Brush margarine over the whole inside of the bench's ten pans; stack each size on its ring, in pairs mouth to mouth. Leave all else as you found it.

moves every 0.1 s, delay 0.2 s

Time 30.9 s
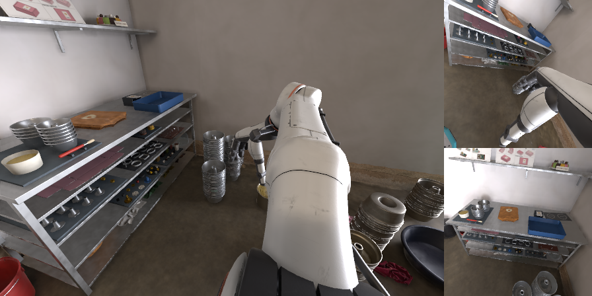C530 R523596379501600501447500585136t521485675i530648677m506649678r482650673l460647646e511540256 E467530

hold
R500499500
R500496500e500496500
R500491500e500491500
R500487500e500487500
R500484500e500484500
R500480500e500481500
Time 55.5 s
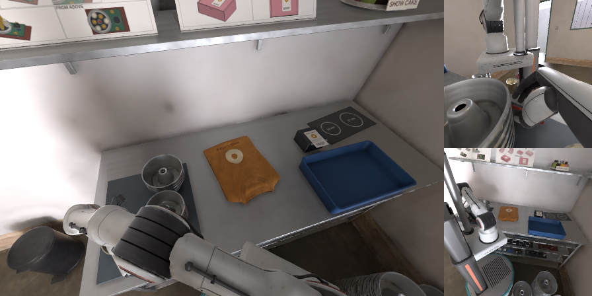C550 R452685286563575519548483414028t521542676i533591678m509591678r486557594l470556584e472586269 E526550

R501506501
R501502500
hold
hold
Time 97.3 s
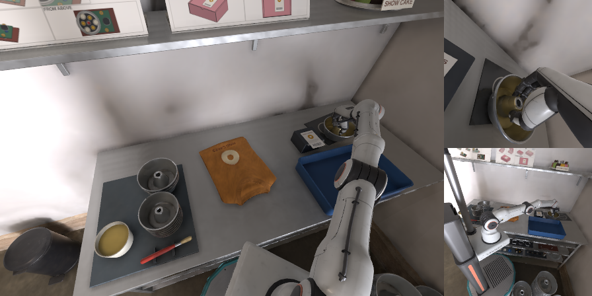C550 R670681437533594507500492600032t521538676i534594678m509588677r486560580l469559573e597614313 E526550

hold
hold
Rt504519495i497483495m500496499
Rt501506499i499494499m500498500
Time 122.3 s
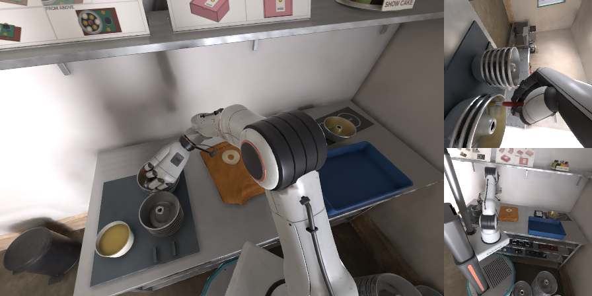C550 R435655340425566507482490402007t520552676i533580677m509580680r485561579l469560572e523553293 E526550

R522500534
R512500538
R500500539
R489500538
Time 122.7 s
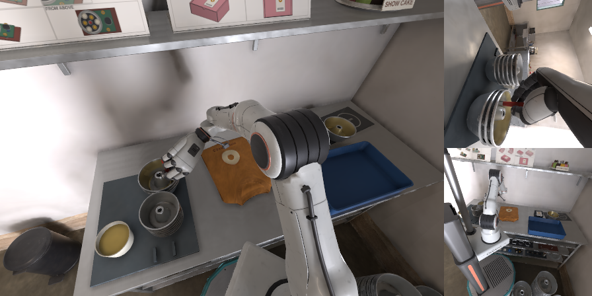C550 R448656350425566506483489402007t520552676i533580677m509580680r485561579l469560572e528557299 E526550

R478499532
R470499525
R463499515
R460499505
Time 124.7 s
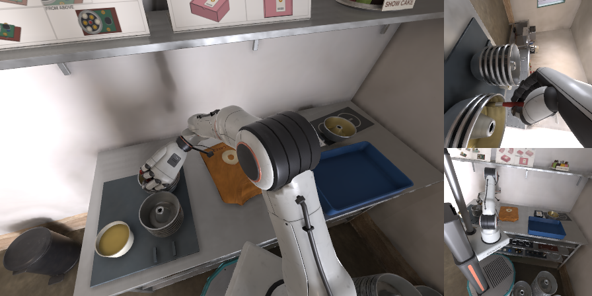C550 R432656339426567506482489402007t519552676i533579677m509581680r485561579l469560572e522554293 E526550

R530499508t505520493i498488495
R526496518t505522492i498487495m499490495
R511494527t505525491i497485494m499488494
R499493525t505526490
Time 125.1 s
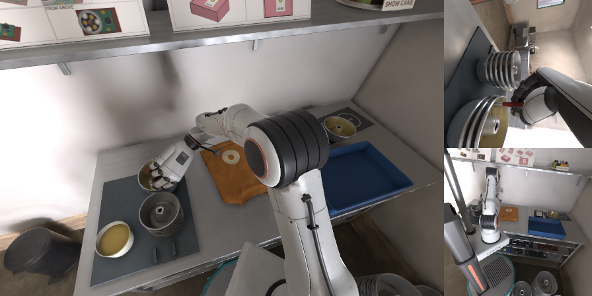C550 R440656342426566506483489402007t519551676i533579677m510581680r485561579l469560572e524554294 E526550

R494491517
R492479509
R493471506t505523491i497486494m498490495
R504483507t505519493i498488495m499492496
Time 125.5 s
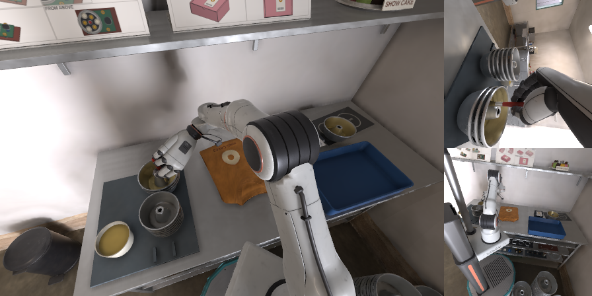C550 R440652351426567505483489402007t520552676i533579677m510580680r485561579l469560572e525558298 E526550

R514503512t505522492i498486494m499490495
R512517519t505525491i497485494m499489495
R500520523t504519494i497488496m499493497
R489513516t505521493i497487495m499492496
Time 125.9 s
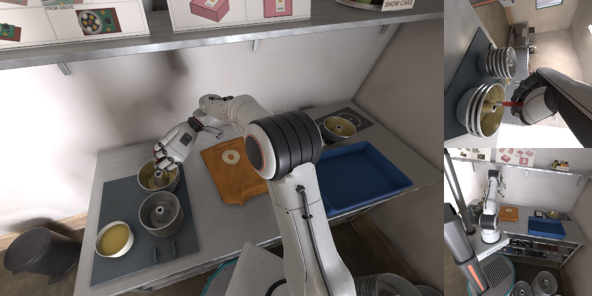C550 R443648356426567506483489402007t520551676i534579677m510580680r485561579l469560572e526558299 E526550

R482501505t505524492i498486495m500490496
R485483495t506526490i497484494m499489495
R491473493t505523491i497486494m499490495
R492483502t505525491i497485494m499489495
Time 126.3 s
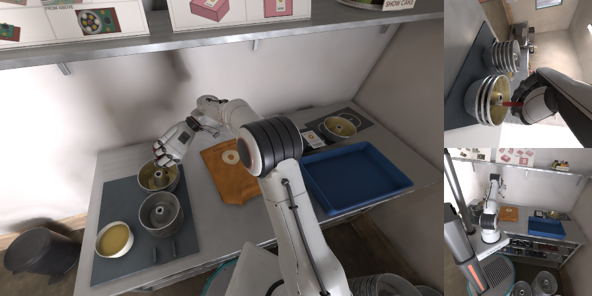C550 R438652362426567505483488402007t520551676i533579677m510580680r485561579l469560572e523566305 E526550

R489503513t506526490m499488494
R481518510
R477520499t505524491i497486494m499490495
R483513486t506526491i497484494m500489495
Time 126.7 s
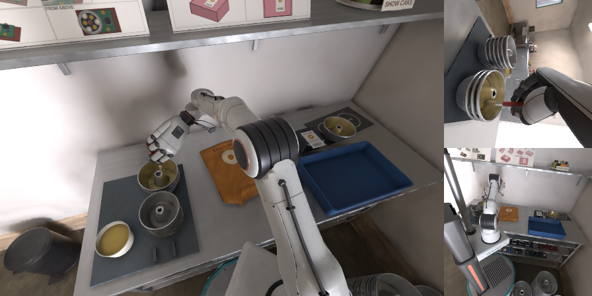C550 R433648365426567506483489402007t520552676i533579677m509580680r485561579l469560572e521567305 E526550

R495500480
R504482483
R506472489t505526490i496484493
R497485490
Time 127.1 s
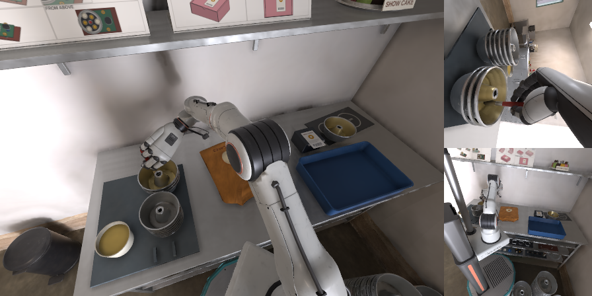C550 R427652359426567506483489402007t521551676i534579677m510580680r485561579l469560572e518568305 E526550

R486504487
R489518479
R501519475t505524491i497486494m499491495
R514511481t506526490i497484494m499489495
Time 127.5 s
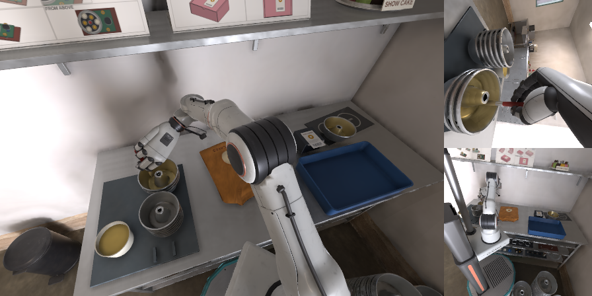C550 R424648355426567506482489402007t520551676i533579677m510580680r485561579l469560572e518563301 E526550

R520500493
R516484502
R508471505t504520494i497487495m499493497
R501467500t504521492i497486494
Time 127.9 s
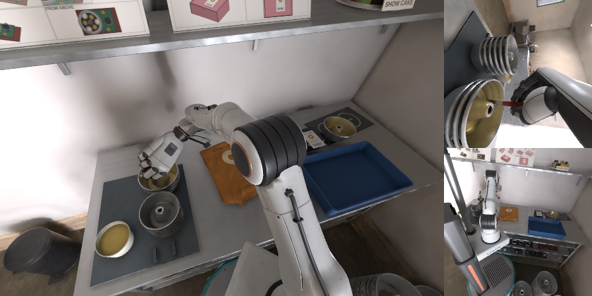C550 R430652349425566506482489402007t521551676i533580678m510579680r485561579l469560572e520559298 E526550

R497474493t504524491i497485494m499492496
R497486492t505527490i497484493m499490495
Rt504524491i497485494m499492496
Rt504519494i497488495m499494497
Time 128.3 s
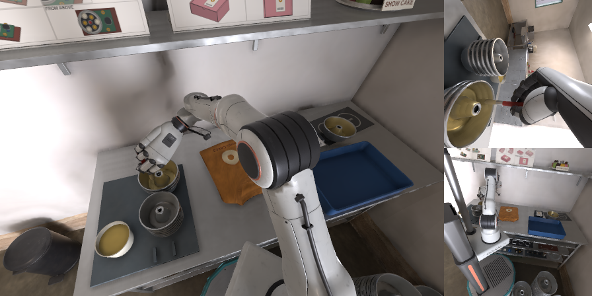C550 R430640348426567506482489402007t521551676i533580677m510579680r485561579l469560572e522555294 E526550

hold
R500497498
R498486495500499500500
R494476490499498498500
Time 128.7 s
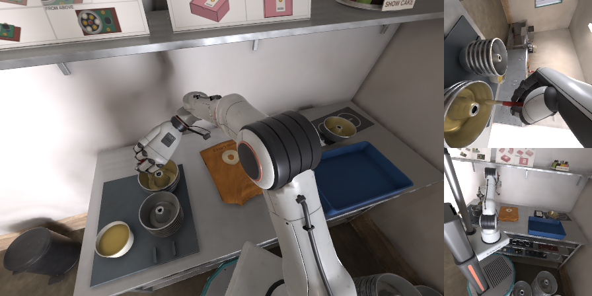C550 R430640348426567506483489402007t521551676i533580677m509580680r485561579l469560572e522555293 E526550

R483482475497496495500t504520493i498487495m500493497
R473496458495493492500t503519494
R469507446494491490500t504521492i498486495m500493496
R471511442494490488500t503520493i498487495m499493497
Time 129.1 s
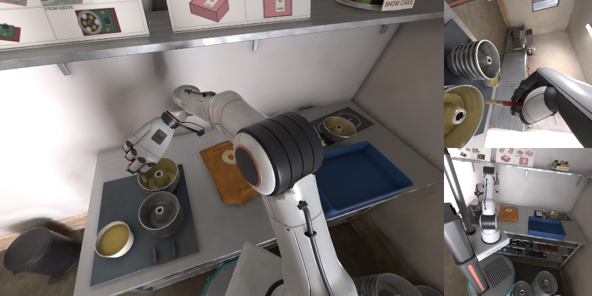C550 R424633340429571500486487402007t521551676i533580677m509580680r485561579l469560572e520553291 E526550

R478515441494489486500
R485520441494488484500t504522492i497486494m499492496
R494527442494487480500t504521493i497486495
R501531446496486478500t504522492
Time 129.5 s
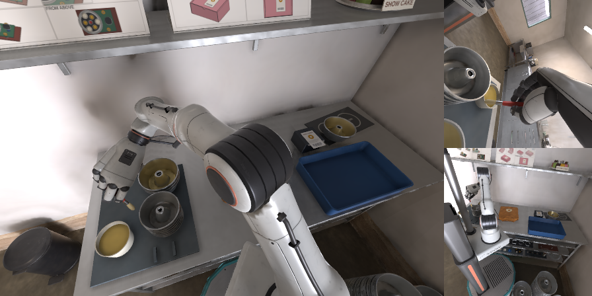C550 R414640315446583484498480402007t521551676i533580677m509580680r485561579l469560572e510555286 E526550

R509533453499484476500t504525491i497484494m500491496
R515531460501484475500t504522492i497486494m500492496
R518528468504485476500t504525491i497484494m499491496
R520525474507486476500t504522492i497486494m499492496
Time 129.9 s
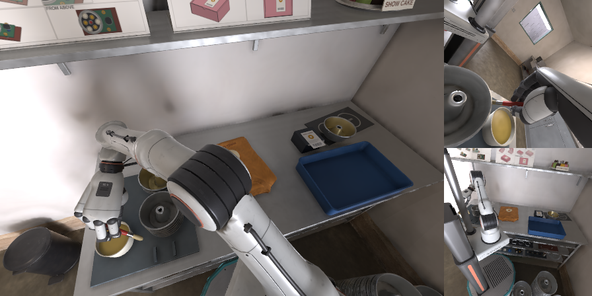C550 R417654292483595473511475404007t521551676i533580678m510580680r485561579l469560572e497562282 E526550

R521523479510486476500t504525491i497484494m499491496
R522522484511485477500t504526490m500490495
R526523490511485477500
R529524496511486477500
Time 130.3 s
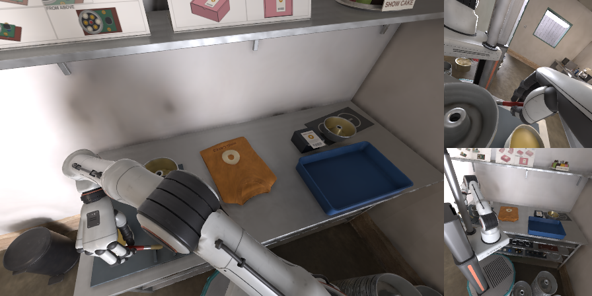C550 R426664283518597483522479405007t521551676i533580677m509580680r485561579l469560572e485571277 E526550

R530523501510487479500i497484493
R529522504507488482500
R524517506505491486500
R518512506503494490500t504524491i497485494m499492496
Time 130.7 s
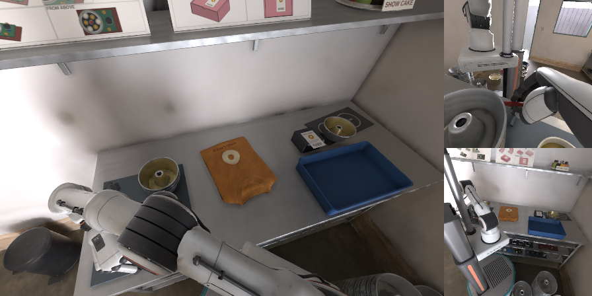C550 R439674282551586505536484408007t521552676i533580677m510580680r485561579l469560572e476581271 E526550

R510506503t504525491m499491496
Rt503519494i497488496m499494497
R502499500500500500500t504521492i497487495m499493496
Rt503519494i498488496m499494497
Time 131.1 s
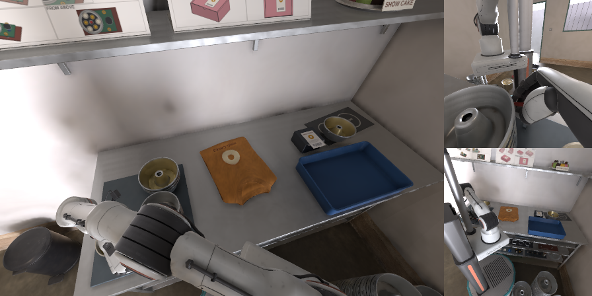C550 R447680285562577515542483411007t521551676i533580677m510580680r485561579l469560572e473587270 E526550

Rm499493497
R501499500
R501500500
R501507500
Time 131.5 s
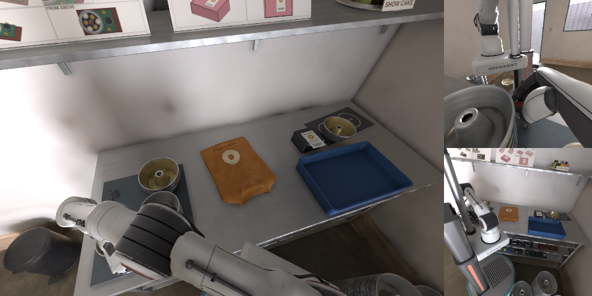C550 R447679285562577515542482411007t521551676i533580678m509580680r485561579l469560572e473587270 E526550

R502514500
R502515500
R501512500t504520493i497487495
R501510500t504519493i497488495
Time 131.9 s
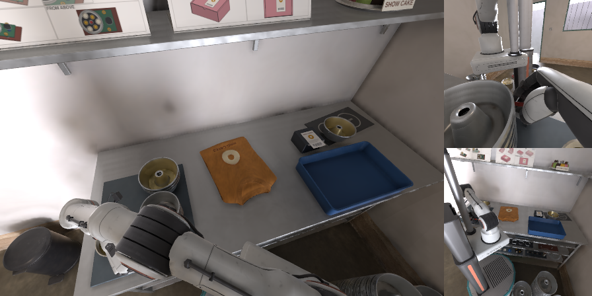C550 R447683285563577514542482411007t521551676i534580678m509580680r485561579l469560572e472589271 E526550

R501509500
hold
hold
Rt503521493i497486495m499492497
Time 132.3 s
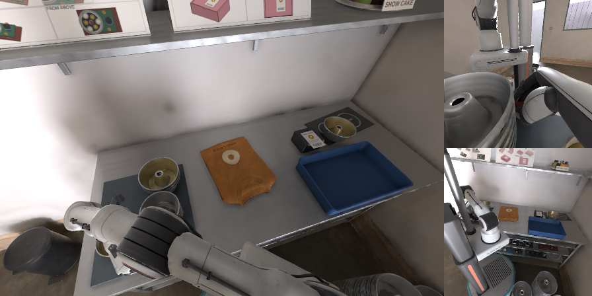C550 R447688285563576515542482411007t521551676i533580678m509580680r485561579l469560572e471592271 E526550

Rt504524491i497485494m499491495
Rt503519494i498488496m500492497
Rt501506498i500496499m500497499
Rt500499500i500501500m500501500
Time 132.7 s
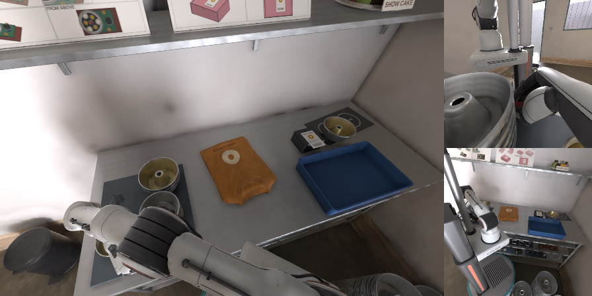C550 R447688285563576515542482411007t521552676i533580678m509580680r485561579l469560572e471592271 E526550

Rt500499500m500502500
Rt500498500i500502500m500502500
Rt500498500i500502500m500503500
Rt500495500i500506500m499508500r500499502l500499502
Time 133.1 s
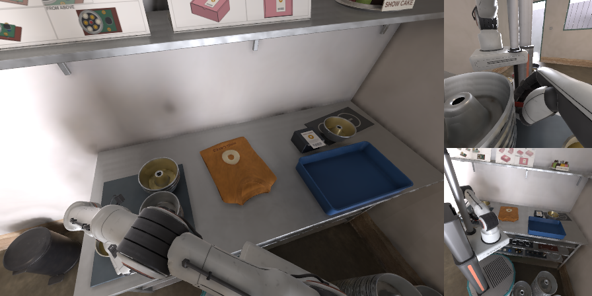C550 R447688285563577515542482411011t521549676i533582678m510581680r485561579l469560572e471592271 E526550

Rt500491500i500509500m499515499
Rt500493500i500507500m499515499r500497509l501497507
Rm500507499r500498506l502496506
Rt500497501m500499500l501498507
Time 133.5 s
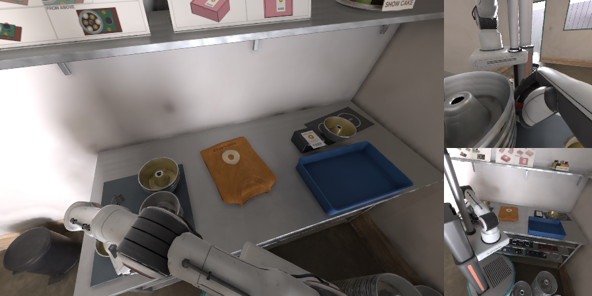C550 R447688285563577514542482411022t521544676i533588678m509589679r485560581l468559574e471592271 E526550

Rm500496500r501498505l501499505
Rl501501504
R502497500t500497501m500498500r500499504l501500503
R502494500r500501502
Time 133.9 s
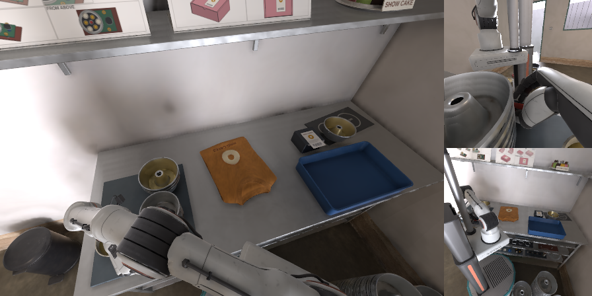C550 R447688285562577515542482411030t521542676i533592678m509594678r486557588l469555582e471592271 E526550

R501489500t500500501r500501502
R501486500t500502500
R502490500
Rt501501499
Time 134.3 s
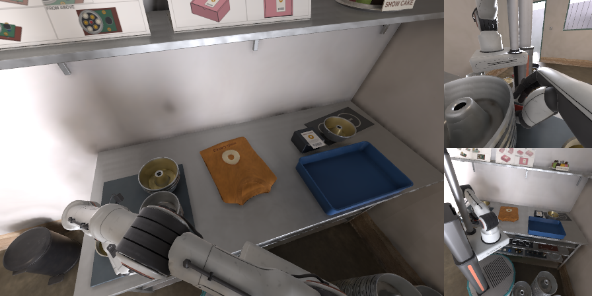C550 R447685285562577515542483411031t521540677i533592678m509592678r486557593l470555585e471591271 E526550

hold
hold
R499487500501501501500t501496500i500503500m500503500
R494475500501503503500t501489500i500509500m500508500
R483473499502508508500t501485500i500510500m500510500
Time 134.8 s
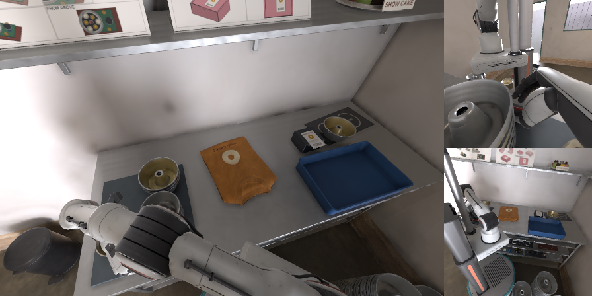C550 R447683285562577515542482411028t521542676i533592678m509592678r486557593l470555585e472589270 E526550

R472478500503513513500t500490500
R462479503503517517500
R458479508503520518500t500501500
R460481518503521518500
